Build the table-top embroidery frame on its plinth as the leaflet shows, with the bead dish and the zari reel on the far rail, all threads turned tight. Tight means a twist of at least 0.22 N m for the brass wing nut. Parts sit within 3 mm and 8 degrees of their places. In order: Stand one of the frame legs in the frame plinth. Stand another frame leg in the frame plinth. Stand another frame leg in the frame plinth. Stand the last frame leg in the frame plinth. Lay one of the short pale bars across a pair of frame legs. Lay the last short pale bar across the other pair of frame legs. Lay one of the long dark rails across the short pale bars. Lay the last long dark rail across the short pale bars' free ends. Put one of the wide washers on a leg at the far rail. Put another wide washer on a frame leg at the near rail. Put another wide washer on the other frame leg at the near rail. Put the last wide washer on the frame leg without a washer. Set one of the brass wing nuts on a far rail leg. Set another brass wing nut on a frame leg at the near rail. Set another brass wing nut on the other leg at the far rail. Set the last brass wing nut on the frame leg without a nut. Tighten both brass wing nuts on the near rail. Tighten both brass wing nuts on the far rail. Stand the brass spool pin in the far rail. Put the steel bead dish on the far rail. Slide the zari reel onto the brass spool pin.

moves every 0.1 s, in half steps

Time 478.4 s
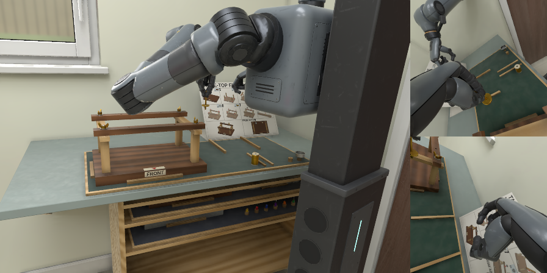C517 R546547574499600499406500533014t517526608i526568609m506544575r487540566e653503532 L498539520500600501413501452000t518456622i524448624m506452624r487458558e455529434

L375484507
L375488507501500502500
L377494506
L387500504
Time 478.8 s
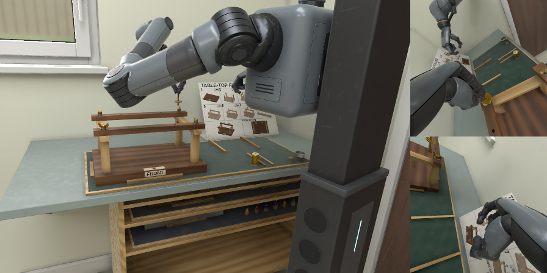C517 R546547574499600499406500533014t517526608i526568609m506544575r487540566e653503532 L472537522500600502412501452000t518455622i524448624m506452624r487458558e451524431

L402504505
L424512504
L449522502
L472520501
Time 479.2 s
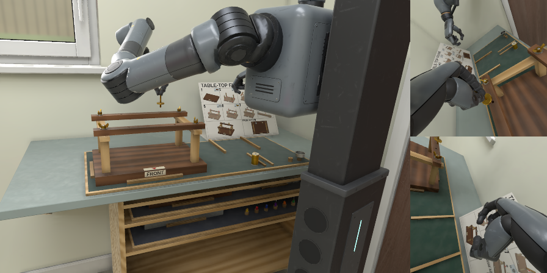C517 R546547574500600499406500533014t517526608i526568609m506544575r487540566e653503533 L457540523500600502412501452000t518455622i524448624m506452624r487458558e450521431

hold
hold
L502500499
hold
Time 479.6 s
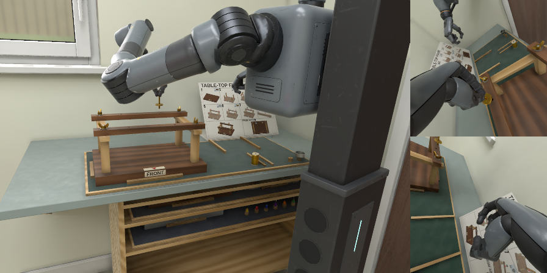C517 R547547574500600499406500533014t517526608i526568609m506544575r487540566e653503533 L457541523500600502412501452000t518455622i524448624m506452624r487458558e450521431

hold
L506502500
L513506499
L511512500
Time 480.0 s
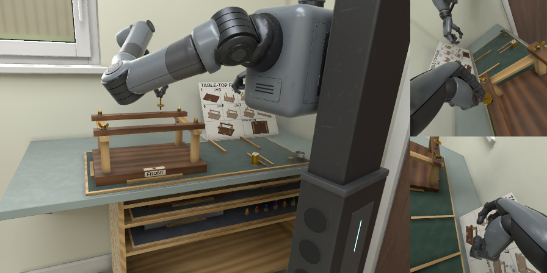C517 R546547574500600499406500533014t517526608i526568609m506544575r487540566e653503533 L458542523499600502412500452000t518455622i524448624m506452624r487458558e450522431

L504516500
L502516499
L499518498
L497520499
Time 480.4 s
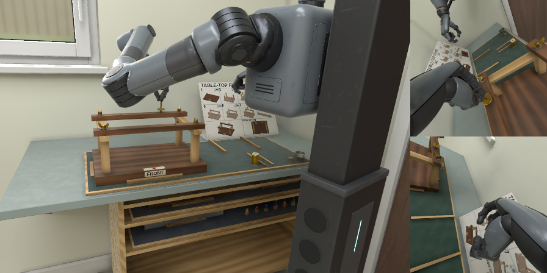C517 R546547574500600499406500533014t517526608i526568609m506544575r487540566e653503533 L458545522500600502413501452000t518455622i524448624m506452624r487458558e451524430

L497520499
L498514501
hold
L500500500
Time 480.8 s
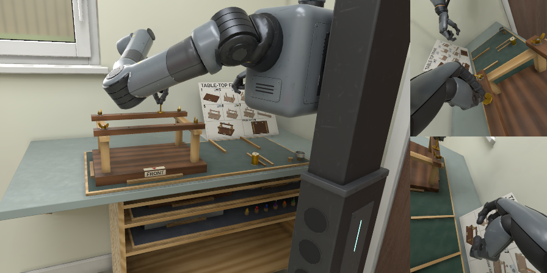C517 R546547574500600499406500533014t517526608i526568609m506544575r487540566e653503533 L458548523500600502413501452000t518455622i524448624m506452624r487458558e451525430

hold
hold
hold
Lt500499500i500499500m500500499r500500501
Lt499507501i501494500m500492500r500501504
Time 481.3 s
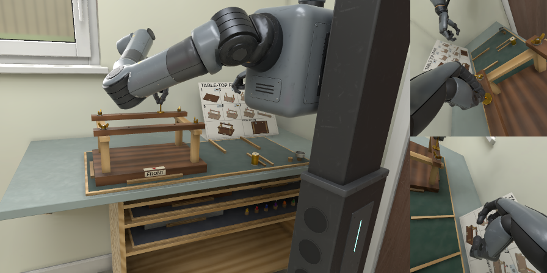C517 R546547574500600499406500533014t517526608i526568609m506544575r487540566e653503533 L458548523500600502413501452000t518455622i524448624m506452624r487458558e451525430

Lt499515501i501492500m500486501r500501505
Lt499517501i501488501m500483502r500501506
Li501488501m500486501r500501505
Li501490500m500490499
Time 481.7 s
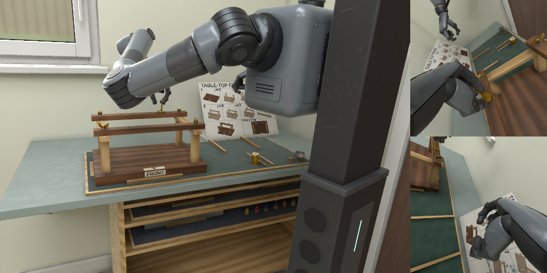C517 R546547573500600499406500533014t517526608i526568609m506544575r487540566e653503533 L458548523500600502413501452020t517471623i525435625m506434625r487460565e451525430

Li500495500m500496499
Li500500501m500501500
Li500502500
hold
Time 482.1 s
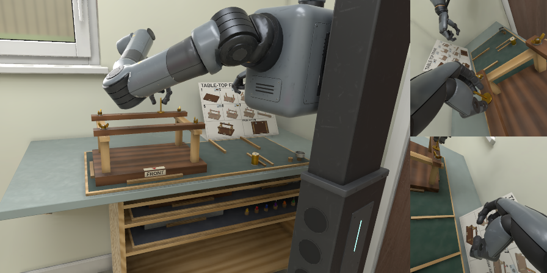C517 R546547574500600499406500533014t517526608i526568609m506544575r487540566e653503533 L458548523500600502413501452025t517473623i525432625m506432625r487460566e451525430

Lm500501500
hold
hold
Le493488494
Le481466486
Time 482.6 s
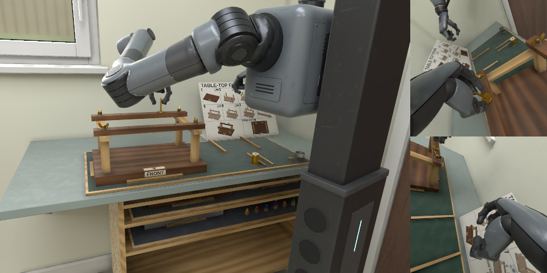C517 R546547574500600499406500533014t517526608i526568609m506544575r487540566e653503533 L458548523500600502413501452024t517473623i525433624m506433625r487460566e451524429

Le474448480
Le475442482
Le478438483
Le481438486
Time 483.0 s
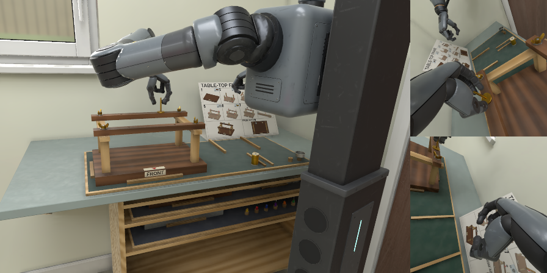C517 R546547573500600499406500533014t517526608i526568609m506544575r487540566e653503533 L458548523499600502412500452024t517473623i525433624m506433625r487460566e445512426

L497498499t500502500i500498500m500498500e485440491
L497476499t500508500i501492500m500492500e491452493
L502450499t500513500i501487500m500487500e494464496
L537444500502494499500t500516500i501485500m500485500
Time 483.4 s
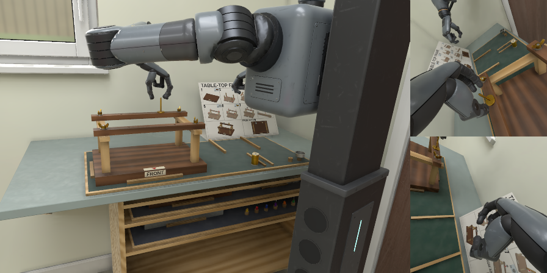C517 R546547574500600499406500533014t517526608i526568609m506544575r487540566e653503533 L459541523499600502413501451044t517483624i526422625m506423625r487460566e443501425

L578454500500488500500t500511500
L610476499500486500500
L626494499500486500500
L630506499499488498500
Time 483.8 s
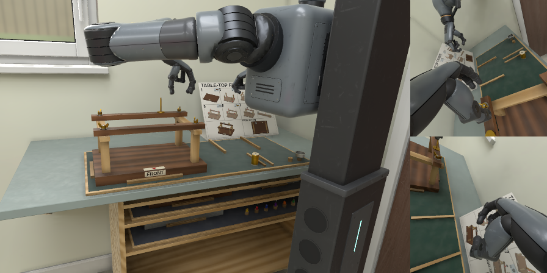C517 R547547573500600499406500533014t517526608i526568609m506544575r487540566e653503533 L483537522499600502418500442060t517491624i527415624m506415625r487460566e443499423

L630510499499488498500e502500521
L629514497501488497500e505506528
L629516497502488499500
L629520497502486499500
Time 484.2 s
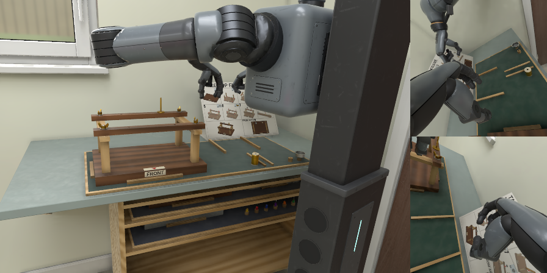C517 R546547573500600499406500533014t517526608i526568609m506544575r487540566e653503533 L511540522499600501424500435060t517491624i527415624m506415625r487460566e444501430

L632522499500486500500
L628524500500488500500
L628528500502488499500
L627532498502488499500
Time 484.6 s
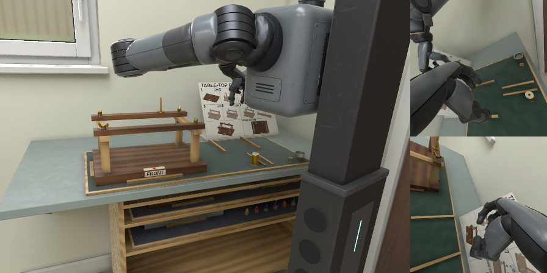C517 R546547574500600499406500533014t517526608i526568609m506544575r487540566e653503533 L538546522500600501430500428060t517491624i527415624m506415625r487460566e450508445

L627534496502488499500
L625538497502488499500
L626542499502488499500
L622548501500488500500
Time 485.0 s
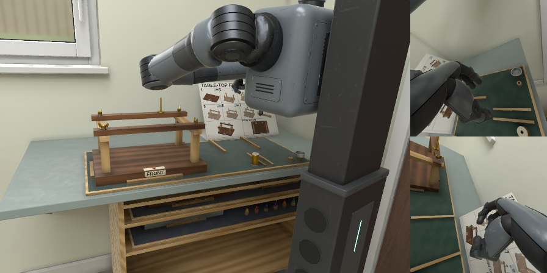C517 R546547574500600499406500533014t517526608i526568609m506544575r487540566e653503533 L565554521500600501437501423060t517491624i527415624m506415625r487460566e465518462

L617554500500486500500e592536559
L615562499502486499500e594524554
L612568498502488499500e596528542
L600580499502490499500e595538525
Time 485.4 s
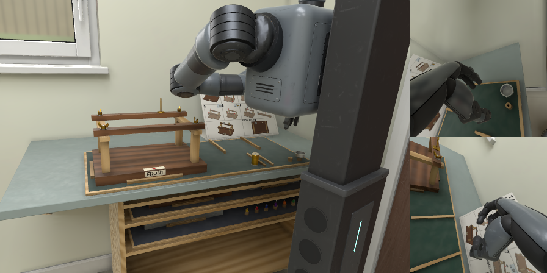C517 R546547574500600499406500533014t517526608i526568609m506544575r487540566e653503533 L590568521500600500444501417060t517491624i527415624m506415625r487460566e485524474

L587590500500490500500e585522521
L559588501500492500500e563510515
L533580501502494499500e540516503
L510554502
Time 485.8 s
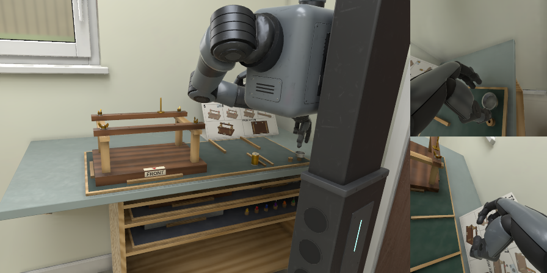C517 R547547574500600499406500533014t517526608i526568609m506544575r487540566e653503533 L601585520500600500449500414060t517491624i527415624m506415625r487460566e500528477

hold
L498504501
hold
hold
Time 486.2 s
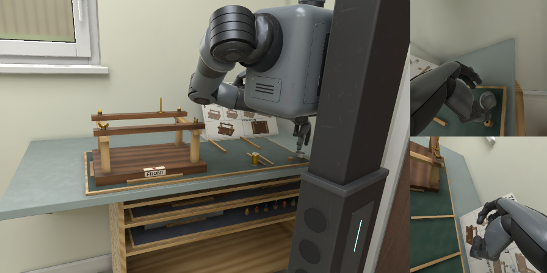C517 R546547573500600499406500533014t517526608i526568609m506544575r487540566e653503533 L601586521501600501449501414060t517491624i527415624m506415625r487460566e500529476

hold
L500524500
L500544500498500501500
L502548499
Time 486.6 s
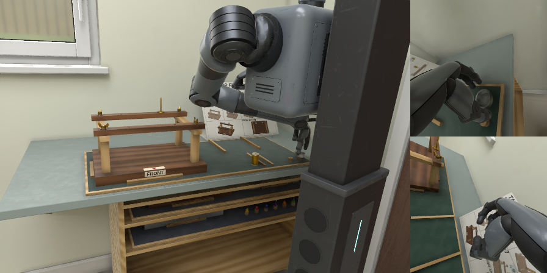C517 R546547573500600499406500533014t517526608i526568609m506544575r487540566e653503533 L601592521500600500449500414060t517491624i527415624m506415625r487460566e501531475

L500538500e507522486
L500522500e505518487
hold
hold
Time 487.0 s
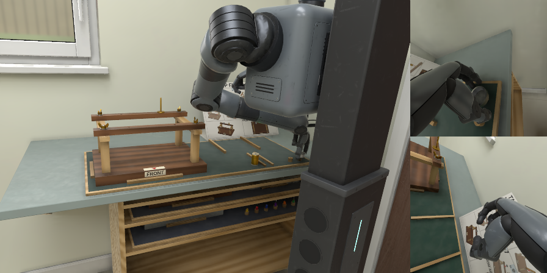C517 R546547573500600499406500533014t517526608i526568609m506544575r487540566e653503533 L601596521500600500449500414060t517491624i527415624m506415625r487460566e503534473

hold
Lt500496500i500503500m500503500
Lt500490500i499509500m500508500
Lt500487500i499512500m500512500
Lt500493500i499508500m500509500
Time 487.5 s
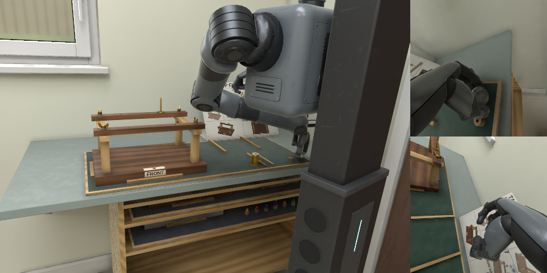C517 R547547574499600499406500533014t517526608i526568609m506544575r487540566e653503533 L602596521500600500449500414040t517481624i526425625m506425625r487460566e503534473

Lt501494499i500503500m500503499r500500499
Lt501484497i499507499m500507498r500500497
Lt502474493i499512497m500512496
Lt502473492i499513497m500513496r500500497
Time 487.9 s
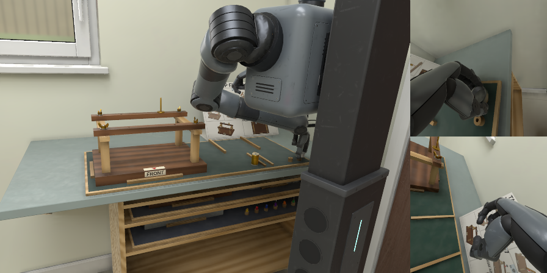C517 R546547573500600499406500533014t517526608i526568609m506544575r487540566e653503533 L601596521500600500449500414033t517477623i526428624m506427624r487460564e503534473

Li499513497m500514496r500500497
Lt502477494i499512498m500513497r500500497
Lt502479495i499511498m500512497r500500497
Lt502481495i499509498m500510497r500500497
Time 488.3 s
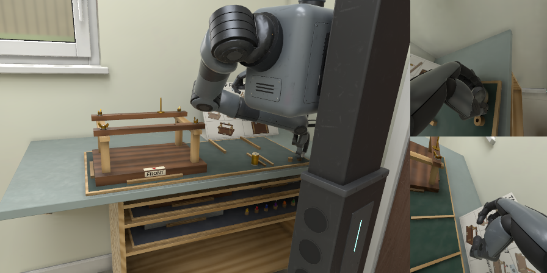C517 R547547574500600499406500533014t517526608i526568609m506544575r487540566e653503533 L601596521500600500449500414033t516477623i526429624m506428624r487460560e503534473

Lt502484497i499507499m500508498
L500496500t501488497i500505499m500506498r500499498
L500476500t501489498i500504499m500505498
L498450501t501490498r500499499
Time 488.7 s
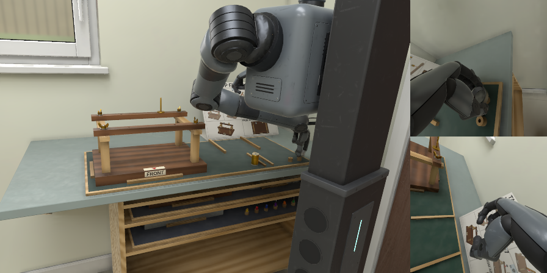C517 R547547574499600499406500533014t517526608i526568609m506544575r487540566e653503533 L601593521500600500449500414034t517478623i526428624m506427624r487459558e502534473

L487422499500496500500r500499499e476470515
L467404499500494500500t501488497i500506499m500507498r500499499e459442526
L442400496500490500500t501486497r500499499e439438519
L420406495500488500500i500507499m500508498e424452500
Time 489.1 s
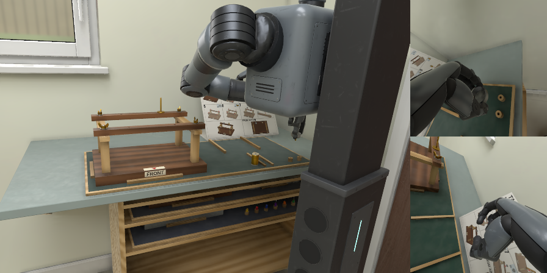C517 R547547574499600499406500533014t517526608i526568609m506544575r487540566e653503532 L595576520501600501452501412034t517478623i526428624m506427624r487458556e494524477

L402418494498486501500t502485497r500499500
L392430491498486501500e415482464
L384438493499486503500e412488450
L379446492499484503500t501485497e410482442
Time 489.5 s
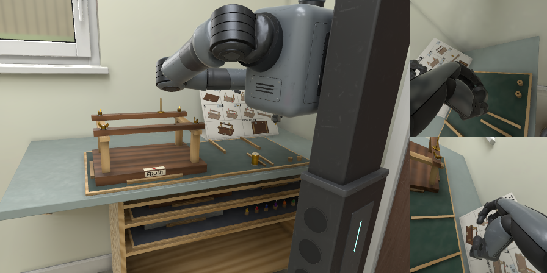C517 R547547574499600499406500533014t517526608i526568609m506544575r487540566e653503532 L569558519501600501463501407033t517477623i526428625m506427624r486457556e475519470

L377454491499484503500e412476435
L377460491498486501500e417472427
L375464492498486501500t501486497e422470418
L373466493498484501500e427466409
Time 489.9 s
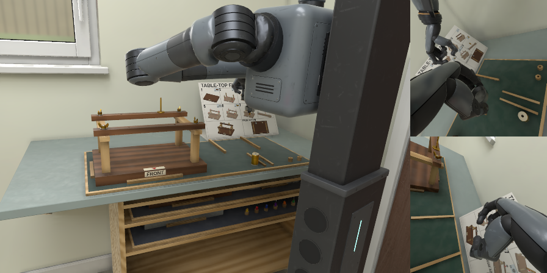C517 R546547574499600499406500533014t517526608i526568609m506544575r487540566e653503532 L546550517501600501472501404033t517477623i526428625m506427624r486457556e457514454

L372472491498484501500e437464403
L372474491501484502500t501487498
L372476491501484502500m500507499
L372478491498486501500i500506499e469472396
